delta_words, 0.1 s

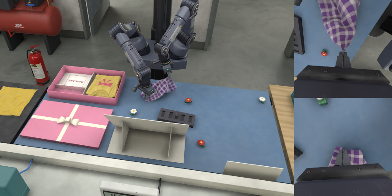R 3 1198 1269, 9 99 8, -70 0 71, 2. L 156 1086 1352, 30 95 1, -5 1 100, 2. Base. Camera 1213, 0 69 73, 100 0 0

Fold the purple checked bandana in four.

R left 2 down 1 away 1 tipaway 0 close 2 L up 1 tipaway 0 close 2 B500500500
